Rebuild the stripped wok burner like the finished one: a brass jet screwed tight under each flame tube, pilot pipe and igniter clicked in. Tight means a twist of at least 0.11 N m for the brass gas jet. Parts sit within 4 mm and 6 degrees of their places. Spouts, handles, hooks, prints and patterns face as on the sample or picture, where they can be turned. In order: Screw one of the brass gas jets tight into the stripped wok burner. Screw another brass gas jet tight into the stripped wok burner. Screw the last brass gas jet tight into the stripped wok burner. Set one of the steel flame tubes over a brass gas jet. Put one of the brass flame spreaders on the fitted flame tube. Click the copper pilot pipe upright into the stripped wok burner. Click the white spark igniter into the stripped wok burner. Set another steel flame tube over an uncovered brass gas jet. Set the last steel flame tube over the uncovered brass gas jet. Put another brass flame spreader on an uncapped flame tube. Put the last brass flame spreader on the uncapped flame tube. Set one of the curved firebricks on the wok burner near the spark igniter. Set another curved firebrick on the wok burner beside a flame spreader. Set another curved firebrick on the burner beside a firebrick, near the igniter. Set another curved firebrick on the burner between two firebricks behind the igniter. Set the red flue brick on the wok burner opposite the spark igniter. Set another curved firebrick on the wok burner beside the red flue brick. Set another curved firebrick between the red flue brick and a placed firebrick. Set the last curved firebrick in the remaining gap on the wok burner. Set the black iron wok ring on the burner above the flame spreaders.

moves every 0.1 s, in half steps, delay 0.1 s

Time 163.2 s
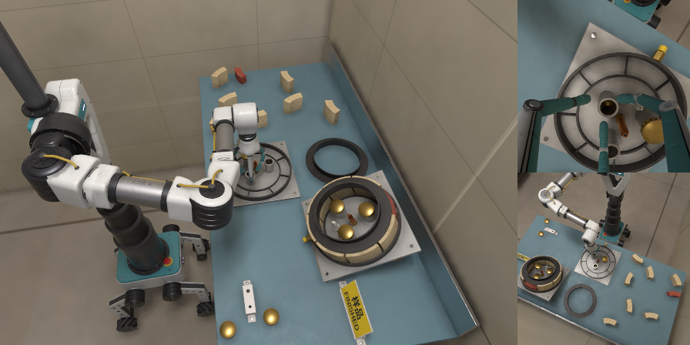C552 R479752445499600502493498600052t500468699i528516699m472516699e460665353

R517490353497520501500
R518496347497522501500
R517498346497522501500
R517498346498522499500e434492382
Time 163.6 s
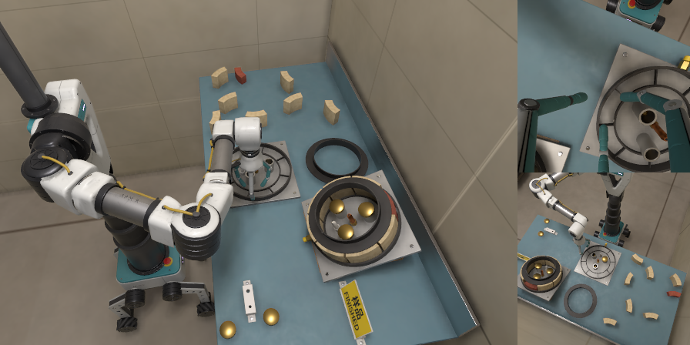C552 R483750420499600501506499600061t500463699i532519700m468518699e451663330

R516498348498520499500e428490388
R517498349498520499500e426488399
R517498349499520502500
R517498346499520502500
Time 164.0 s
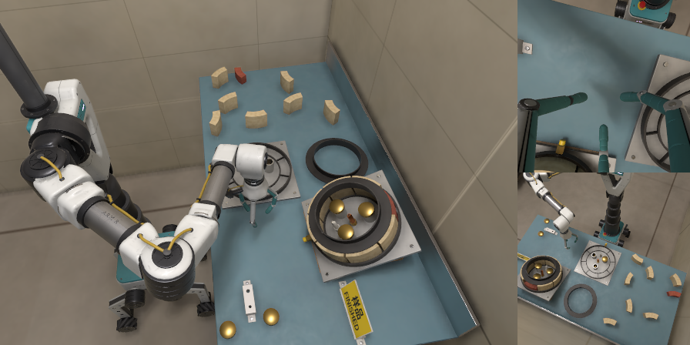C552 R485750396500600501517499599061t500463699i532519700m468518699e442662316

R517498346498522499500
R517498346498522499500
R518498347498520499500
R518498347497520501500e429492447
